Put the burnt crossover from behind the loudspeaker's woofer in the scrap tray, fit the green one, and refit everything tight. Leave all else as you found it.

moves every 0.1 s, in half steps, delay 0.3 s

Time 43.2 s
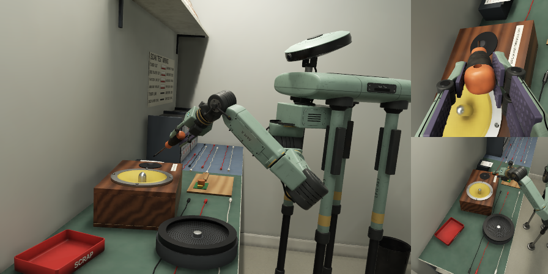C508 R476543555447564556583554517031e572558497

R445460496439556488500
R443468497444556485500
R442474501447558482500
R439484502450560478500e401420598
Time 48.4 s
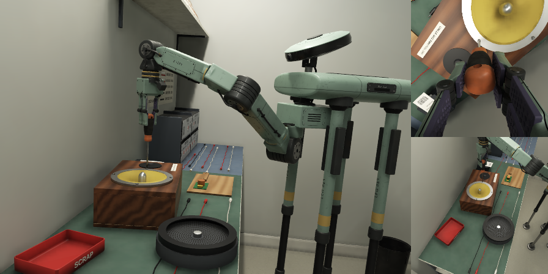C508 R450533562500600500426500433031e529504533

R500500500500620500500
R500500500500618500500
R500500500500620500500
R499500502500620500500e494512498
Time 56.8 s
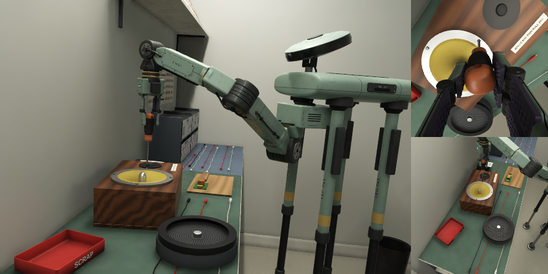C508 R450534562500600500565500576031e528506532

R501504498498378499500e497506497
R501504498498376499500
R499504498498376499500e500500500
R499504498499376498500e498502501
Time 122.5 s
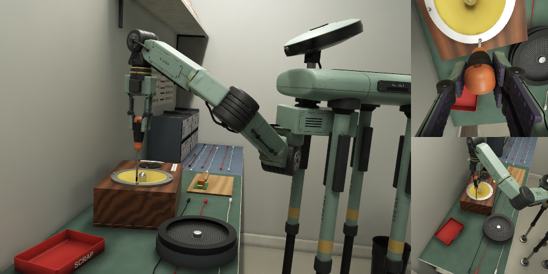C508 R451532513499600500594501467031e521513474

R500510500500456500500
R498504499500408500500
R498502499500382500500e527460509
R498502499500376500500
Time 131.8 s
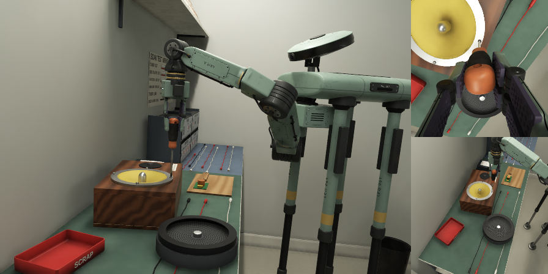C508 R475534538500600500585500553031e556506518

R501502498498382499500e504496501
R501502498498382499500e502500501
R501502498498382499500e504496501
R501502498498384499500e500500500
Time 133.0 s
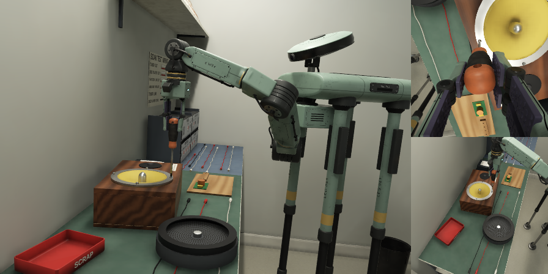C508 R475534538500600500400500508031e557506518

R499502502501390498500e507478512
R499502502501426498500
hold
hold
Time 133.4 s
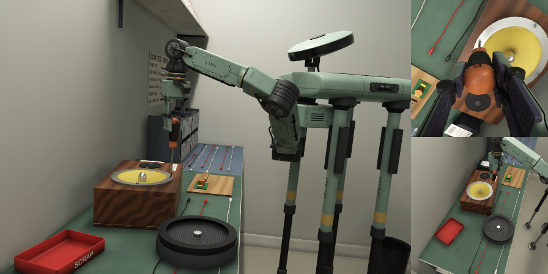C508 R475534538500600500425500434031e558504519

hold
R500494500
R500488500501508498500e492506498
R502488501500548500500e486520490
R500496500500592500500
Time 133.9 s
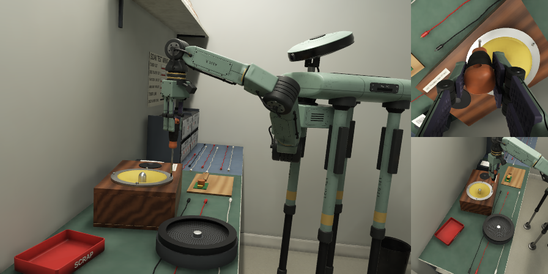C508 R475534538500600500435500424031e558503520

R501500498500616500500
R499500498500622500500
R500500500500620500500
R500500500498618499500e488520492
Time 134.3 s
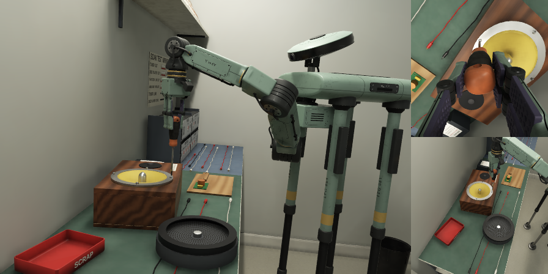C508 R475532538500600500414500448031e556506518

R498500499500622500500e494508498
R498500499500622500500e500502500
R498500499500622500500e500502500
R500500500499620502500e501500498
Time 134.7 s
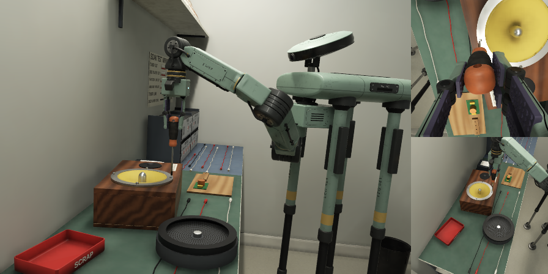C508 R475533538500600500409500541031e552513516

R500500500500620500500e498502499
R500500500500618500500e500500500
R498500501500622500500e498500501
R499500502500620500500e500500500
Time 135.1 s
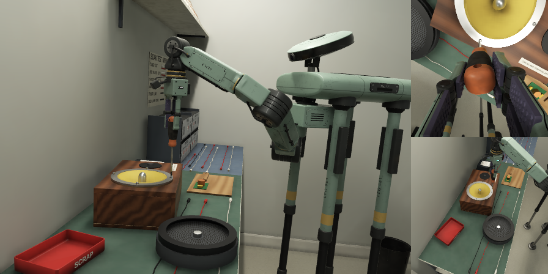C508 R475533538500600500471500596031e552513516

R499498502500620500500e498500499
R500498500500622500500e500500500
R500500500500622500500e500500500
R499502502500622500500e500500500
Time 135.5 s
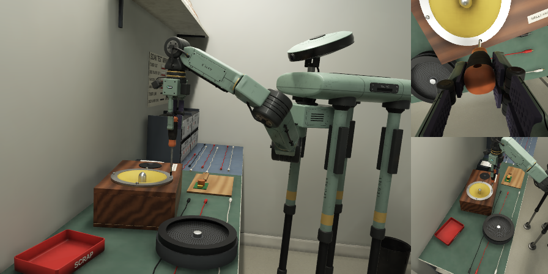C508 R475533538500600500544500590031e552513516

R499500502500622500500e500500500
R501500502500620500500e500500500
R502500501500620500500e500500500
R502500501500612500500e500500500
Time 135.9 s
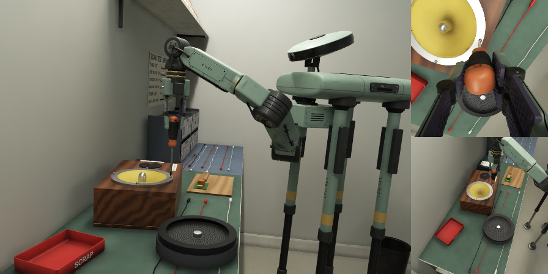C508 R475533538499600500599501514031e552513516

R500506500500574500500
R500512500500524500500
R500510500500458500500
R498504499500408500500e520470510
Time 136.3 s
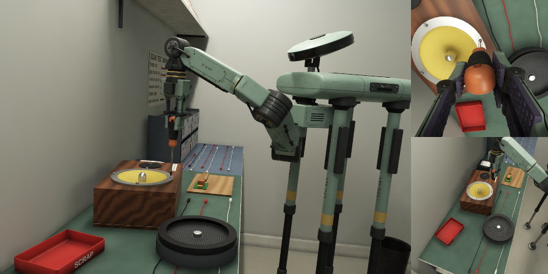C508 R475533539500600501584501446031e552513516

R498502499500384500500
R498502499500380500500
R498502499500380500500e512480508
R499502498500380500500e509488505
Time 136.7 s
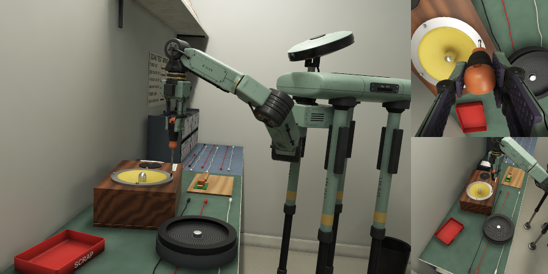C508 R475534538500600500596500472031e555509517

R499502498500378500500e502500501
R501502498500378500500e499508496
R501502498498380499500e501502498
R501502498498380499500e501502498
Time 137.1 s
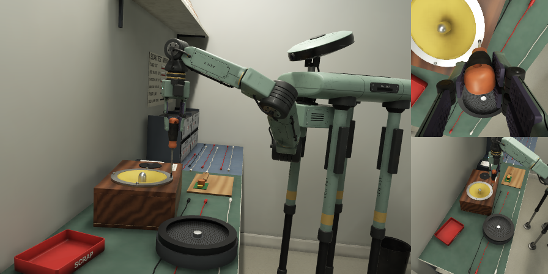C508 R475534538500600500584500554031e556506518

R501502498498376499500e504498501
R501502498498378499500e500502500
R501502498498378499500e502500501
R502502499498380499500e502498501
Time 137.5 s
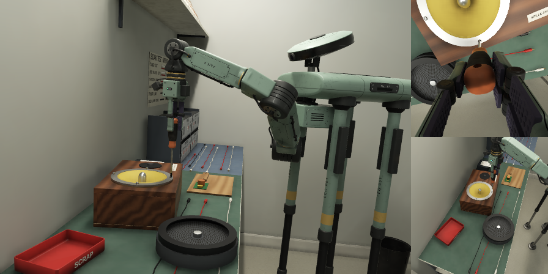C508 R475534538500600500526500597031e556507518

R502502499498380499500e501502498
R502502499498376499500e502498501
R501502498501380498500e498500501
R502502501501380498500e501498502
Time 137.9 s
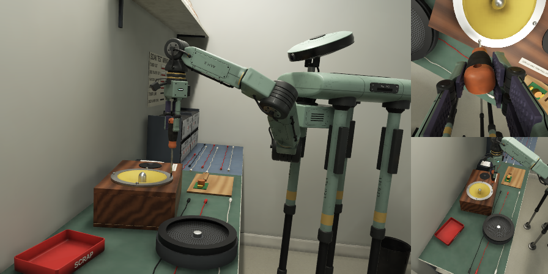C508 R475534538500600500435500576031e557507518

R502502501499380498500e500500500
R501502502499376498500e498500499
R500502500501380498500e499496502
R500502500501386498500
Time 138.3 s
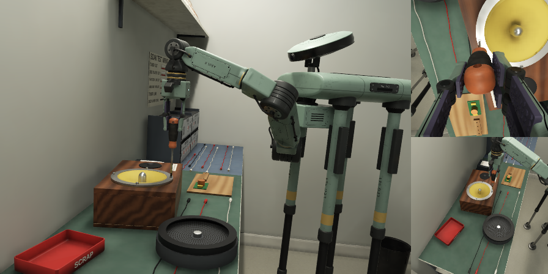C508 R475534538500600500400500501031e557506518

R500502500501428498500
R499502502499468498500
hold
hold
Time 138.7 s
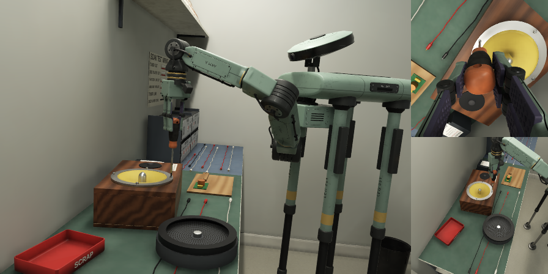C508 R475534538500600501430500428031e558504519

R502496501500502500500
R502488501500510500500
R502488501501550498500
R500492500501592498500e477532485
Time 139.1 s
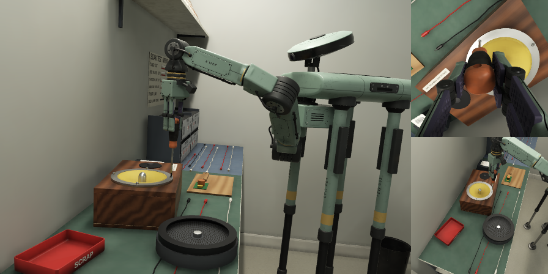C508 R475534538500600500435500424031e558503520

R499500498500618500500e476542481
R499500498500622500500
R500500500500622500500
R500500500500620500500e488520492
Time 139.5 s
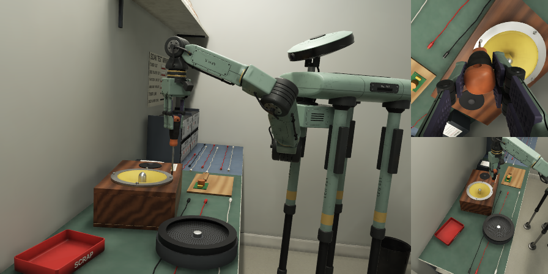C508 R475532538501600500410501457031e555508518

R498500499500622500500e495508497
R499500498500620500500e500500500
R498500499500622500500e500500500
R498500499500620500500e500502500
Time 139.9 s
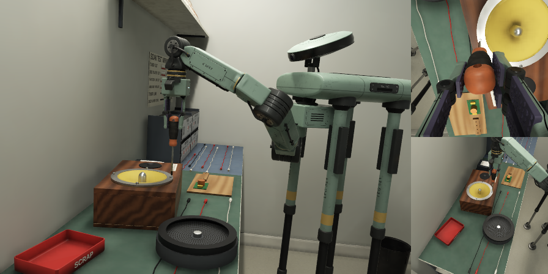C508 R475532538500600500409500541031e552513516

R498500499500622500500e500502500
R498500499500620500500e500502500
R499500502500620500500e500500500
R499498502500622500500e500500500
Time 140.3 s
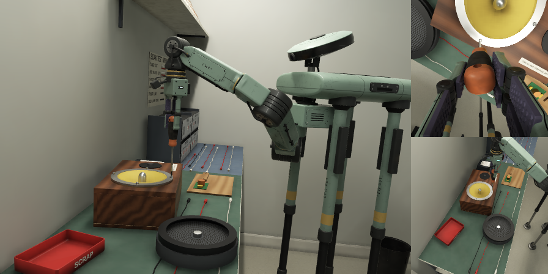C508 R475532538500600500471500596031e552513516

R499500502500620500500e500500500
R499500502500622500500e500500500
R499500502500622500500e500500500
R499500502500622500500e500500500
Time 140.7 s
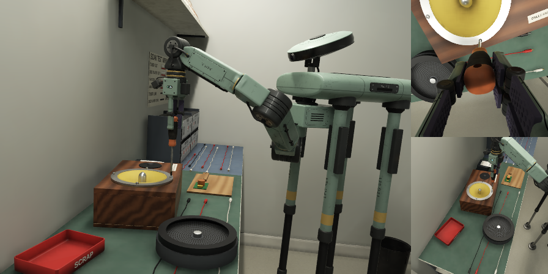C508 R475532538500600500553501585031e552513516

R502500501500622500500e500500500
R502500501501622498500e500500500
R502500501501622498500e500500500
R499500502500614500500e500500500
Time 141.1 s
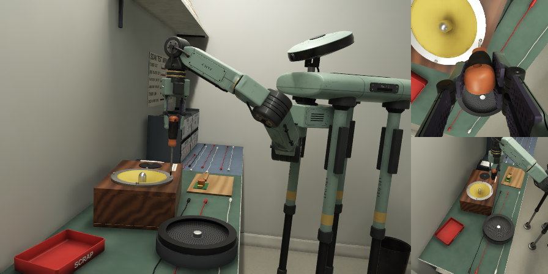C508 R474533538499600500597501526031e552513516

R499506502500574500500
R500510500500522500500
R500510500500458500500
R498504499500408500500e521472508
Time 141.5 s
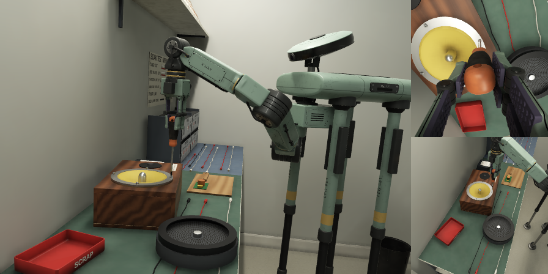C508 R475533539500600500579500439031e552514516

R498502499500384500500
R499502498500380500500
R499502498500380500500e512484508
R499502498500380500500e508494502
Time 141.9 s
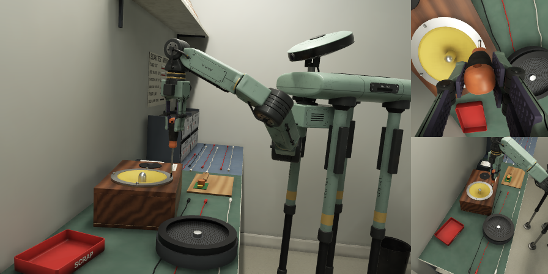C508 R475534538500600500596500472031e554509517

R499502498500378500500e502500501
R501502498498378501500e502502499
R501502498498380501500e504500499
R501502498498380499500e501502498
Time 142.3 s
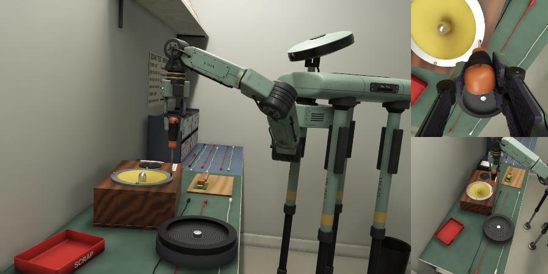C508 R475534538500600501584500554031e556507518

R501502498500380500500e504498499
R501502498498378499500e502500499
R502502499498380499500e502500499
R502502499498380499500e502500501
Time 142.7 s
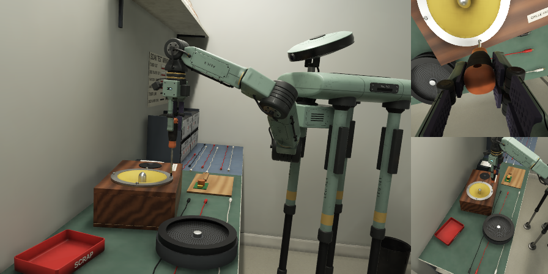C508 R475534538500600500525500597031e556507518

R502502499498380499500e500502500
R502502501498380499500e501496502
R502502501499378498500e498500499
R502502501501380498500e500498500
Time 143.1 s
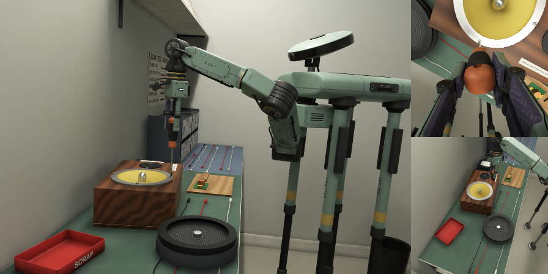C508 R475534538499600500435500576031e557507518

R502502501501380498500e499500502
R502502501501380498500e498502501
R499502502501378498500e499498502
R499502502501386498500
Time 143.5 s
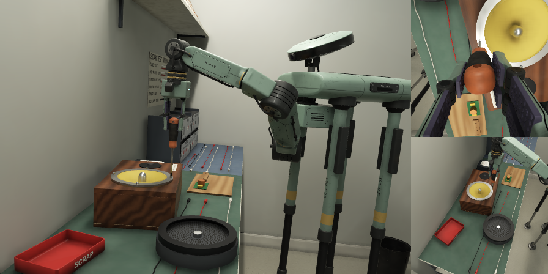C508 R475534538500600500400500501031e557506518

R499502502501428498500
R500502500501470498500
R500502500
hold
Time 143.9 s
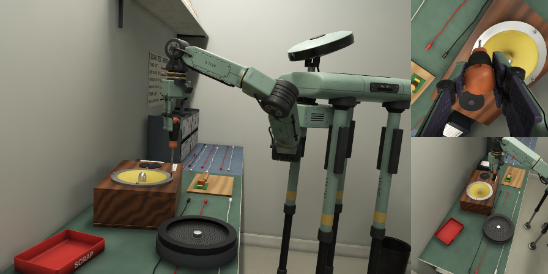C508 R475534538500600500425500434031e557505519

hold
R502494501
R502488501501510498500
R502488501500548500500
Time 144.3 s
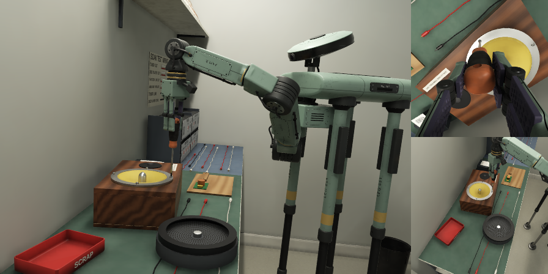C508 R475534538500600500435500424031e558503520

R500494500500592500500
R499500498500616500500e476542481
R499500498500620500500
R498500499500620500500
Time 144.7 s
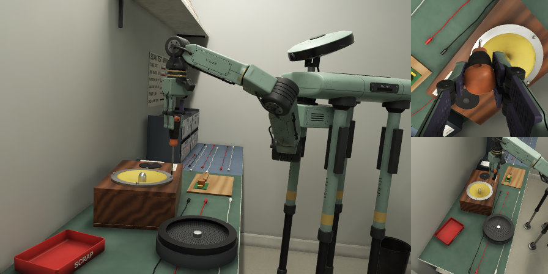C508 R476532538500600500414500449031e557506519

R500500500498622499500e487518494
R498500499498622499500e496506499
R499500498500620500500e502498501
R498500499500620500500e500500500
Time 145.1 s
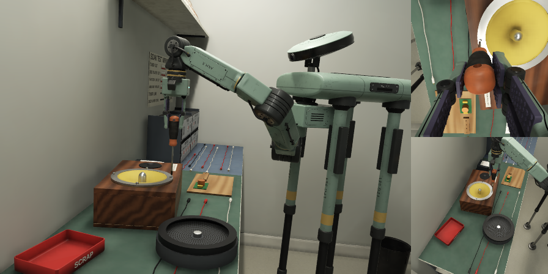C508 R475532538500600500405500531031e552513516

R498500499500620500500e500502500
R498500501500624500500e500502500
R500500500500620500500e500500500
R499500502500622500500e500500500
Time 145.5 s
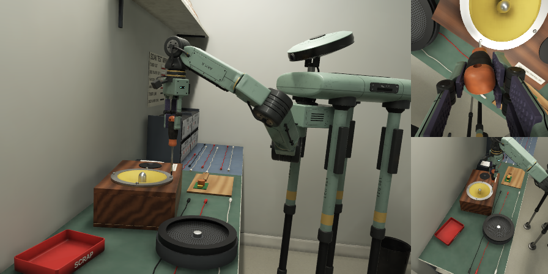C508 R475532538500600499462501592031e552513516

R499500502500620500500e498502499
R498498501500620500500e498500499
R500500500500620500500e498500499
R499500502500620500500e500500500
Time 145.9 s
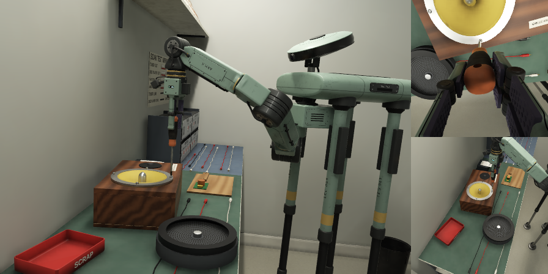C508 R475532538500600500545501589031e552513516

R501500502500622500500e500500500
R501498502500620500500e499498502
R502500501501622498500e500500500
R500500500500620500500e500500500
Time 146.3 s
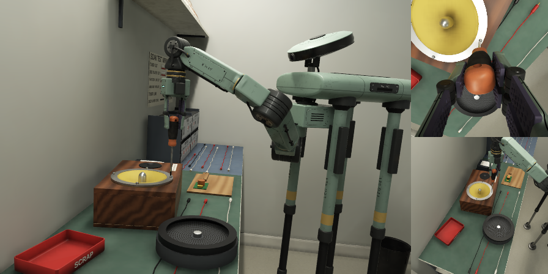C508 R474532538499600500597501526031e552513516

R499502502500616500500e500500500
R502506501500574500500
R502510501500520500500
R500510500500456500500
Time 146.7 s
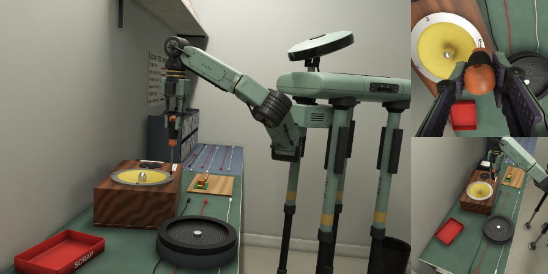C508 R475533539500600501583501445031e552513516

R498504499500410500500
R498502499500384500500e523462515
R496502499500378500500
R499502498500380500500e512482508
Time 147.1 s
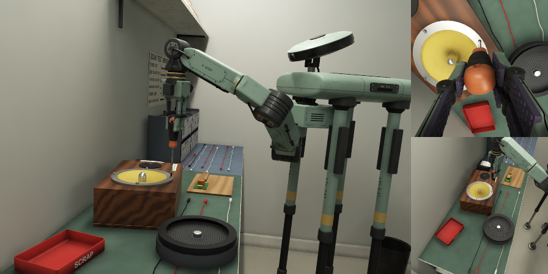C508 R475534539500600500592500460031e553512516

R499502498500378500500e506494502
R499502498500380500500e502500499
R501502498500378500500e501502498
R501502498498380499500e504500499
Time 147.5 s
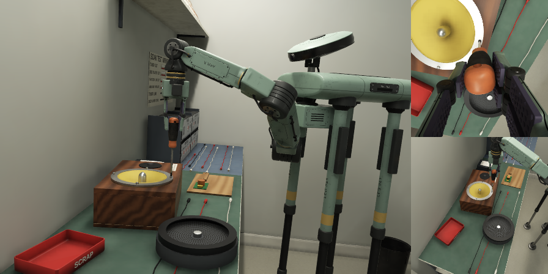C508 R475534538500600501590500543031e556507518

R501502498498378499500e501502498
R501502498498380499500e504498501
R502502499498378499500e502502499
R502502499498380499500e502502499
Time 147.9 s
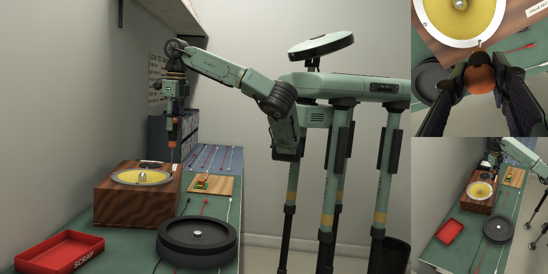C508 R475534538500600500526500597031e556507518

R502502499498378499500e502498501
R502502499500378500500e500500500
R502502499500378500500e502496501
R502502501501380498500e498502499
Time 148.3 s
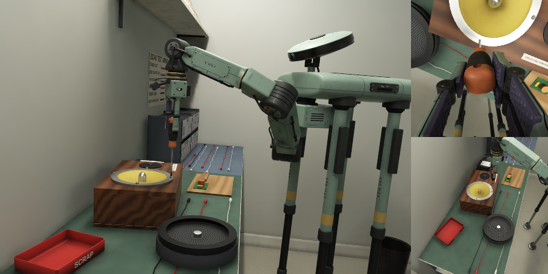C508 R475534538500600500444500583031e557506518

R502502501501378498500e499498502
R501502502499378498500e498500501
R501502502501380498500e498502499
R499502502501380498500e499496502
